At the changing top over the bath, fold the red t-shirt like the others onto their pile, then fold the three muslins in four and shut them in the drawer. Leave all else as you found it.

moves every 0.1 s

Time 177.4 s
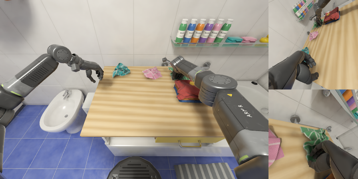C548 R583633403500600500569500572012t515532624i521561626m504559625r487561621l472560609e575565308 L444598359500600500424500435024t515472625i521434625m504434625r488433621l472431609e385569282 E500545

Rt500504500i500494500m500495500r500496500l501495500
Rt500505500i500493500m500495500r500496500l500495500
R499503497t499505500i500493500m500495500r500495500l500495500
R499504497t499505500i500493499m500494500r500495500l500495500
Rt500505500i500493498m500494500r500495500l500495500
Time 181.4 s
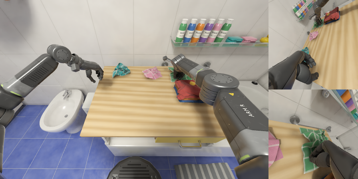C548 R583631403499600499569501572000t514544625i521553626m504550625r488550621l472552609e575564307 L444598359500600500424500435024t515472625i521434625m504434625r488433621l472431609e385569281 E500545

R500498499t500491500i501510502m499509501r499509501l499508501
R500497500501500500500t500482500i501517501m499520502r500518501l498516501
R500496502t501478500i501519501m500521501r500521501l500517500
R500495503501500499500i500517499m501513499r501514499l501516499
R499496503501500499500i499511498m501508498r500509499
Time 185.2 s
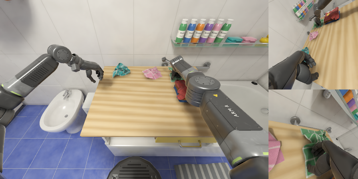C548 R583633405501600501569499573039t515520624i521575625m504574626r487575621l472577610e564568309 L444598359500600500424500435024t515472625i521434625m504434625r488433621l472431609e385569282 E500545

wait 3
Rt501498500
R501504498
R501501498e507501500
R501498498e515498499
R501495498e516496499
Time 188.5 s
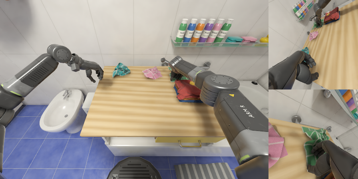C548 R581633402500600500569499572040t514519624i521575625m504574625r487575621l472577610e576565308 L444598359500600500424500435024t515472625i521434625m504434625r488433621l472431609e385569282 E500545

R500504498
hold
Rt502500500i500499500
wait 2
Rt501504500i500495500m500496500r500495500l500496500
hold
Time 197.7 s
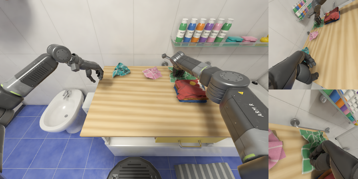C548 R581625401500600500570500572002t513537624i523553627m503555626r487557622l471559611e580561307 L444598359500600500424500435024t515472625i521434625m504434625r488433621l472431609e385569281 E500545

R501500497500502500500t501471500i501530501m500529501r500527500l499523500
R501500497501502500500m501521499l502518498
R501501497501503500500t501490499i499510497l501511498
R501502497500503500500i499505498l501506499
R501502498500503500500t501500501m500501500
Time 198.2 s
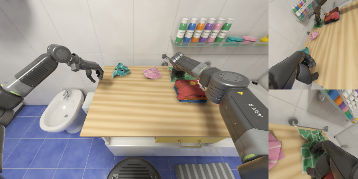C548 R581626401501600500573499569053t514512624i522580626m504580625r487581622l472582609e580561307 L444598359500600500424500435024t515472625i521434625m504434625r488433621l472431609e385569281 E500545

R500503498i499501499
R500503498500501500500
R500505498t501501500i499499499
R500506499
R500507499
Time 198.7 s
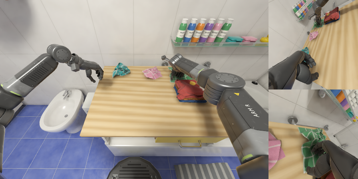C548 R581629400501600500574499568052t515513624i521580625m504580625r487581622l472583609e579563307 L444598359500600500424500435024t515472625i521434625m504434625r488433621l472431609e385569281 E500545

R500506499
R501504498
R501503498
hold
hold
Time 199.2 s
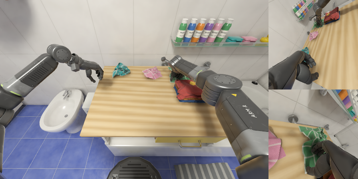C548 R581631400501600500574499568052t515513624i521580625m504580625r487581622l472583609e578565307 L444598359500600500424500435024t515472625i521434625m504434625r488433621l472431609e385569281 E500545

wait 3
R500500499
R500501499
R500503498
R500503498
R501503499
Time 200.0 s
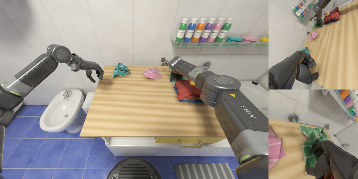C548 R581633400501600500574499568052t515513624i521580625m504580625r487581622l472583609e577565307 L444598359500600500424500435024t515472625i521434625m504434625r488433621l472431609e385569281 E500545

R501504499
Rt500501500m500501500
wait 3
R501504498t500502500
hold
Rm500501501
Rt500502501i500500501
Rm500501501
Rt500504500i500497500m500498500r500497500l500498500
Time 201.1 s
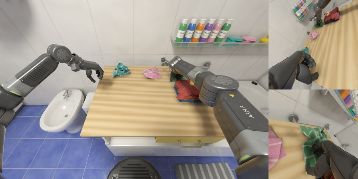C548 R581633401500600501574499568052t515513625i521580626m504580625r487581622l472583609e576566308 L444598359500600500424500435024t515472625i521434625m504434625r488433621l472431609e385569282 E500545

Rt500509500i500492500m500492500r500491500l500492500
Rt500512500i500488500m500488500r500488500l500489500
Ri500488500m500488500r500487500l501489500
R501504498t501512500i500487500m500488500r500488500l501488500
Rt501513500i500493500m500494500r500494500l500495500
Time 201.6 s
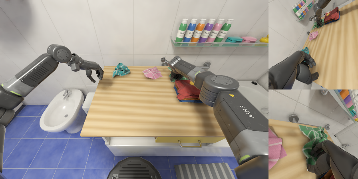C548 R581633401500600501574500568032t514521625i521569626m504568625r487567622l472571609e576566308 L444598359500600500424500435024t515472625i521434625m504434625r488433621l472431609e385569282 E500545

R502504499i500493500m500495500r500495499l500495500
Rt501508499m500497500l500497500
Rt501510497i500494498m500497499r500495500l500494500
Rt503523492i499487496m500493498r500493500l500491500
R503503498t503528490i499485495m501492497
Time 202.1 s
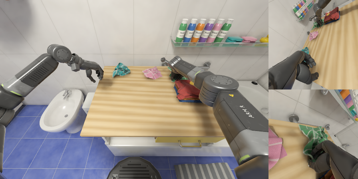C548 R581633401500600500574500568007t515536623i521556624m504559625r487558622l472560610e576566307 L444598359500600500424500435024t515472625i521434625m504434625r488433621l472431609e385569282 E500545

R502502498t502519493i500490497m500494498
R501502498t501511496i500494498m500497499r500498500
R501503498t501507498i500496499m500498500r500498500l500499500
Rt500504499i500497499m500499500l500499500
Rt500501500i500498500r500498500l500498500
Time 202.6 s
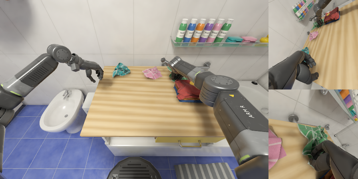C548 R581633401501600501574499568000t516540622i521555624m504556624r487553621l472555610e576566307 L444598359500600500424500435024t515472625i521434625m504434625r488433621l472431609e385569282 E500545

R501504498t500500501i500499500
Rt500499501m500500501
Rt500498501i500500501
Rr500499500l500499500
hold
Rr500498500l500499500
hold
R500504498
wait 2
Rt499499500i500501500r500501500
R500503498t499498501i500502500r500504500l500503500
Ri500503500m500501500r500507500l501505500
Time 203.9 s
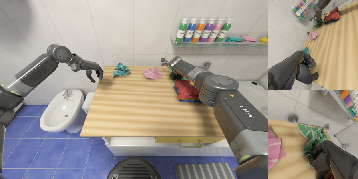C548 R581633401501600501574499568001t515538623i521554625m504556625r487551622l472553610e576566307 L444598359500600500424500435024t515472625i521434625m504434625r488433621l472431609e385569282 E500545

Ri500504500r500507500l501505500
R500502498i500503501l500505500
Rt500497501i500503501m500501501
R501502498t500496501
Rt500496501
Rt500495501m501501500
hold
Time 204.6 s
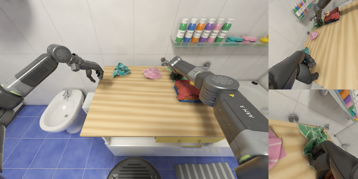C548 R581633401501600501574499568005t515537624i521557625m504557625r487558622l472560610e576566307 L444598359500600500424500435024t515472625i521434625m504434625r488433621l472431609e385569281 E500545

hold
Rm500501500
R501501498
R501499498t499496501
R501496499i501502500
R501492499t499497501i501501500m500499500
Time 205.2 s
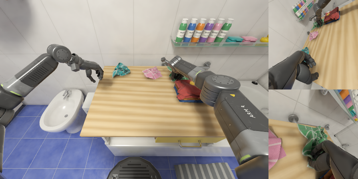C548 R581632401500600500574499568010t515533625i521559626m504558625r487558622l472560610e577565307 L444598359500600500424500435024t515472625i521434625m504434625r488433621l472431609e385569281 E500545

R502489499t500500501i500499500
R502487499t500502500
R501488499t501503499
R501488500
R502489500
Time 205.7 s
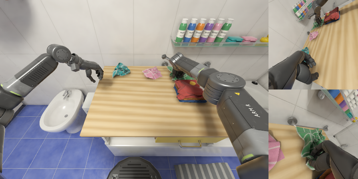C548 R581627401501600500574499568007t515535625i521558626m504557625r487558622l472560610e578563307 L444598359500600500424500435024t515472625i521434625m504434625r488433621l472431609e385569281 E500545

R502491499t500501500
R501494499
hold
hold
R500499498
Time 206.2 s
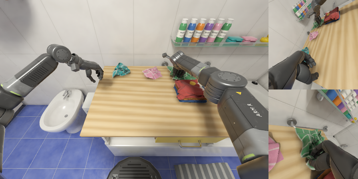C548 R582625401501600500574499568006t515536625i521558626m504557625r487558622l472560610e579562307 L444598359500600500424500435024t515472625i521434625m504434625r488433621l472431609e385569281 E500545

hold
hold
hold
Rt500504500i500496500m500498500r500497500l500496500
Rt500506500i500494500m500495500r500495500l500494500
Ri500493500
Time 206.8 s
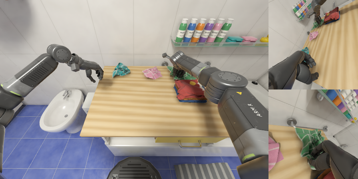C548 R582625401501600500574499568002t515538625i521555626m504556625r487556622l472557610e579562307 L444598359500600500424500435024t515472625i521434625m504434625r488433621l472431609e385569281 E500545

Rt500507500i500493499m500495500r500495500l501494500
Rt500507499i500493498m500495500r500495500l501494500
Rt500508499m500494500r500495500
Rt500505498i499495498m500496499r501496500
Rt501510497i499493498m500498498
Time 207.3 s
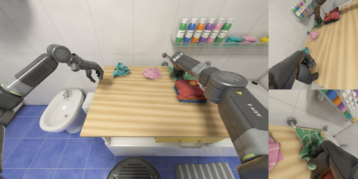C548 R582625401501600500574499568000t515539626i522552626m504552627r487548622l473549610e579562307 L444598359500600500424500435024t515472625i521434625m504434625r488433621l472431609e385569281 E500545

Rt501517495i499490496m500495497
Rt502520494i499488496m500494497r500499500
hold
hold
hold
Rt502519494
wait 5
R501497499
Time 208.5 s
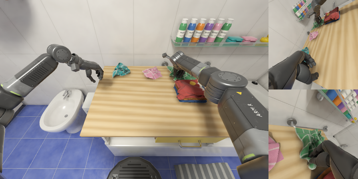C548 R582625401501600500574499568000t514540626i523552626m504552627r488547622l473549610e579562307 L444598359500600500424500435024t515472625i521434625m504434625r488433621l472431609e385569281 E500545

R501494499
R502490499501499499500
R502487499502498498500
R503481500503498498500
R504477500503497498500
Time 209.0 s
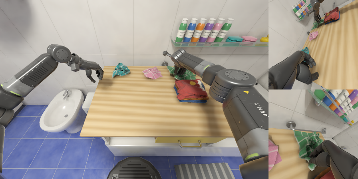C548 R582619402503600503572496569000t514540626i523552626m504552627r488547622l473549610e582559306 L444598359500600500424500435024t515472625i521434625m504434625r488433621l472431609e385569281 E500545

R505472500503496497500
R505468500503496497500
R503464500504496497500e512481496
R503460499505495496500e514478495
R503457498505494495500
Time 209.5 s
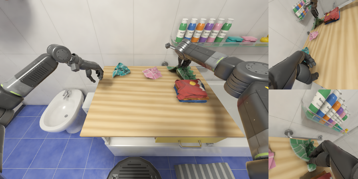C548 R584603402508599510566487574000t514540626i523552626m504552627r488547622l473549610e590550304 L444598359500600500424500435024t515472625i521434625m504434625r488433621l472431609e385569281 E500545

R502457498505493495500
R500457497505492496500
R499457497506492497500
R499456496506492497500e513481491
R499455495506491496500
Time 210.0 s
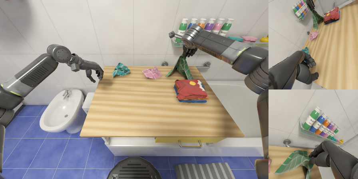C548 R584579402514597522553474581000t514540626i523552626m504552627r488547622l473549610e598541299 L444598359500600500424500435024t515472625i521434625m504434625r488433621l472431609e385569281 E500545

R499455494506491496500
R498457494506492497500
R498458494506492497500
R498458494505491497500e509486490
R496456493505490497500e508484490
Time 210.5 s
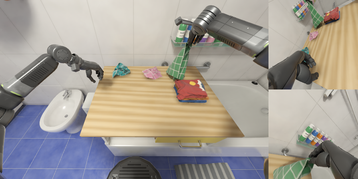C548 R583558400515593534538463585000t514540626i523552626m504552627r488547622l473549610e604534293 L444598359500600500424500435024t515472625i521434625m504434625r488433621l472431609e385569281 E500545

R493454491505489498500e508484489
R489452489505488499500e508485488
R486452488504488499500
R483453486504489499500
R480458485505489499500
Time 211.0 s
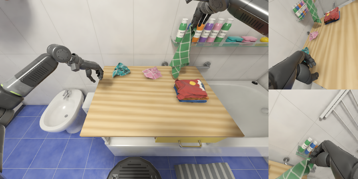C548 R576534395510589544520455587000t514540626i523552626m504552627r488547622l473549610e607526288 L444598359500600500424500435024t515472625i521434625m504434625r488433621l472431609e384569281 E500545

R479467484505489499500
R478475483504488499500
R478486483503487500500
R478493482502487500500e508499492
R477498481501487500500
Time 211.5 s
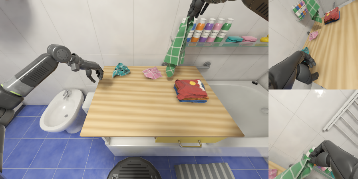C548 R565525387501587550501450587000t514540626i523552626m504552627r488547622l473549610e611524284 L444598359500600500424500435024t515472625i521434625m504434625r488433621l472431609e385569281 E500545

R475498479500487500500
R472499477500487501500
R471499476500487500500
R469499474499486500500
R468498473499486500500
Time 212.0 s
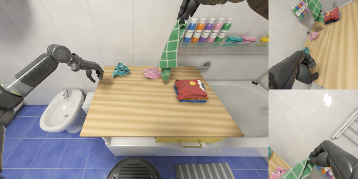C548 R550525375489587548480450584000t514540626i523552626m504552627r488547622l473549610e614525282 L444598359500600500424500435024t515472625i521434625m504434625r488433621l472431609e385569281 E500545

R467498471500487501500e501496497
R466498471500487500500
R468499472500489500500
R469499474500489500500
R474499477500491500500
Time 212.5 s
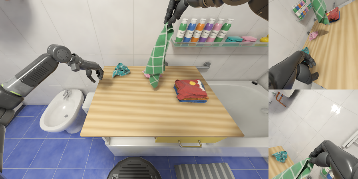C548 R533525362479587546463450578000t514540626i523552626m504552626r488547622l473549610e614524281 L444598359500600500424500435024t515472625i521434625m504434625r488433621l472431609e385569282 E500545

R477499480499492501500
R481499483499494501500
R485499487500495500500
R491499491500497500500
R495499494500498500500
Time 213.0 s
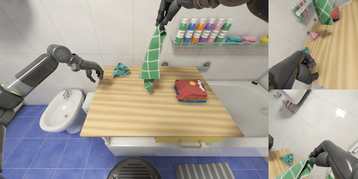C548 R525525355475587543457450575000t514540626i523552626m504552626r488547622l473549610e613524282 L444598359500600500424500435024t515472625i521434625m504434625r488433621l472431609e385569282 E500545

R498499496
hold
hold
hold
hold
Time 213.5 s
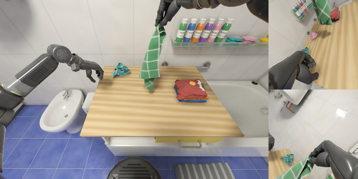C548 R524525355475587543457450575000t514540626i523552626m504552626r488547622l473549610e613524282 L444598359500600500424500435024t515472625i521434625m504434625r488433621l472431609e385569282 E500545

hold
hold
hold
hold
hold
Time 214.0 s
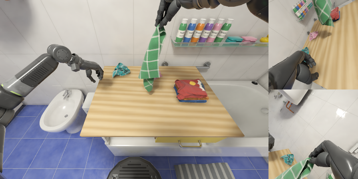C548 R524525355475587543457450575000t514540626i523552626m504552626r488547622l473549610e613524282 L444598359500600500424500435024t515472625i521434625m504434625r488433621l472431609e385569282 E500545

R500499499
hold
hold
hold
hold
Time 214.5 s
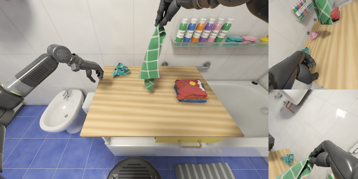C548 R524525355475587543457450575000t514540626i523552626m504552626r488547622l473549610e613524282 L444598359500600500424500435024t515472625i521434625m504434625r488433621l472431609e385569282 E500545

hold
hold
hold
hold
hold
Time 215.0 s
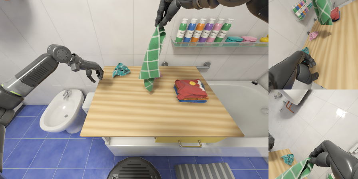C548 R524525355475587543457450575000t514540626i523552626m504552626r488547622l473549610e613524282 L444598359500600500424500435024t515472625i521434625m504434625r488433621l472431609e385569282 E500545

hold
hold
hold
hold
hold
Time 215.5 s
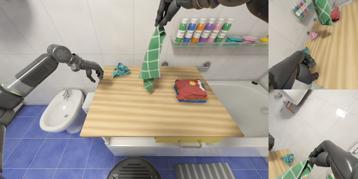C548 R524525355475587543457450575000t514540626i523552626m504552626r488547622l473549610e613524282 L444598359500600500424500435024t515472625i521434625m504434625r488433621l472431609e385569282 E500545

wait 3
L501498499t500505500i500495500m500495500r500495500l500495500
R500499500500501500500 L502498498500499499500t500511500i500489500m500489500r500489500l500489500
R500499500500502500500 L503497497499497499500t500513500i500488500m500488500r500488500l500488500
R499500501500503500500 L504497497499495499500i500491500
R498500502500504500500 L506496496499494498500
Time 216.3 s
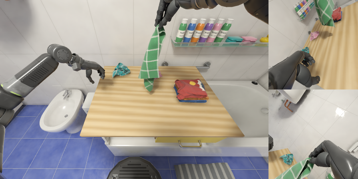C548 R524526355476587543459450577000t514540626i523552626m504552626r488547622l473549610e612523283 L446597358502600499427500431049t515485625i521421625m504421625r488421621l472419609e385569281 E500545

R498500503500505500500 L508495495499493497500
R498499503500506500500 L509494494498491497500
R498500504500507500500e492491503 L511493493497490496500
R497501505499509499500 L512493493497488496500
R496501506499510499500 L513493493497487495500
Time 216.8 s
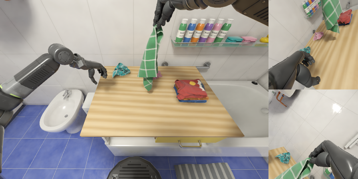C548 R523526358482588545469452582000t514540626i523552626m504552626r488547622l473549610e609520285 L451595356509600496441502419050t515486625i521421625m504421625r488420621l472418609e384569281 E500545

R496501506499509500500 L513493493497487495500
R496500506500509500500 L513492493497487495500
R496500506500510500500 L513492493497487495500
R496500505500510500500 L513492494497486495500
R496501505499510500500 L512492495497486495500
